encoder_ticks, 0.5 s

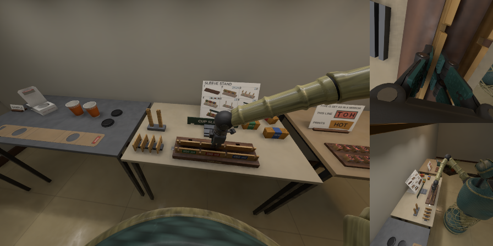R joints 125 35 43 128 87 53 -3, 611 -128 865, 19 0 -98, -98 3 -19, 8. Torso joints 587. Base. Camera 134 8 1444, 75 7 -66, 9 -100 0
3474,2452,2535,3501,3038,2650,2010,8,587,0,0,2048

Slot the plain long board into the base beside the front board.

3443,2449,2556,3425,3214,2687,1857,0,587,0,0,2048
